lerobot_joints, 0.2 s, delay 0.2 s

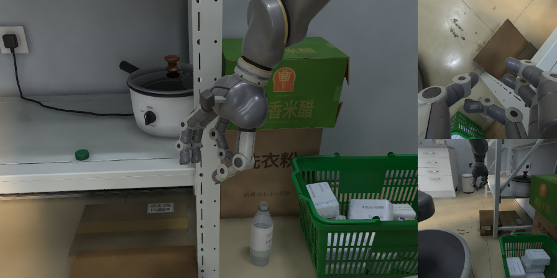R joints 21 20 22 122 13 31 -22, 572 65 507, 25 28 -93, 97 -12 23, 40, tips 0 -27 176, 30 36 178, 0 36 178, -30 -25 145. Torso joints 299. Camera 174 525 881, 58 -67 -47, -75 -66 0
{"j1.pos": 21.2, "j2.pos": 19.7, "j3.pos": 22.0, "j4.pos": 121.8, "j5.pos": 13.1, "j6.pos": 31.0, "j7.pos": -21.7, "grip.pos": 26, "thumb_x.pos": 0.0, "thumb_y.pos": -27.0, "thumb_z.pos": 176.1, "index_x.pos": 30.3, "index_y.pos": 36.5, "index_z.pos": 178.2, "middle_x.pos": 0.0, "middle_y.pos": 36.5, "middle_z.pos": 178.2, "ring_x.pos": -30.3, "ring_y.pos": -25.0, "ring_z.pos": 145.2, "t1.pos": 299.2}

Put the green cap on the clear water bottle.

{"j1.pos": 8.5, "j2.pos": 23.6, "j3.pos": 14.6, "j4.pos": 117.1, "j5.pos": 15.8, "j6.pos": 23.6, "j7.pos": 1.2, "grip.pos": 26, "thumb_x.pos": 0.0, "thumb_y.pos": -26.7, "thumb_z.pos": 176.0, "index_x.pos": 30.3, "index_y.pos": 36.8, "index_z.pos": 178.4, "middle_x.pos": 0.0, "middle_y.pos": 36.8, "middle_z.pos": 178.4, "ring_x.pos": -30.3, "ring_y.pos": -26.6, "ring_z.pos": 137.1, "t1.pos": 299.2}
